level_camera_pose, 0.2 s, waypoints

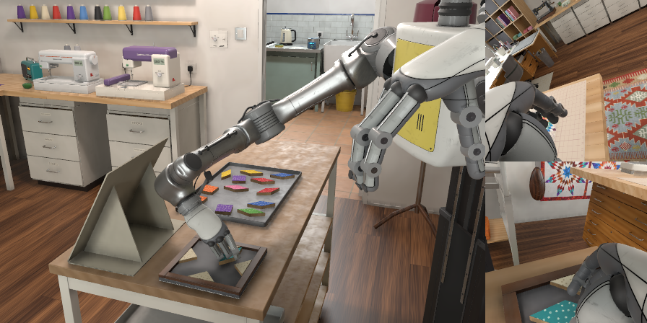R -30 622 1023, 41 88 21, 46 0 -89, 27, tips 15 21 122, 17 80 124, 7 47 80, -11 43 72. L 179 170 441, 0 100 0, 99 0 14, 104, tips 9 10 133, 25 -112 135, 7 -113 135, -11 -113 131. Base. Camera 651, 0 35 94, 100 0 0
R492656506541588521546500411027t500500500i500500500m500500500r500500500 L545542360500600500599500514104t500500500i500500500m500500500r500500500 B500500500

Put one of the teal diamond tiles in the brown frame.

R492657506542588522546501411027
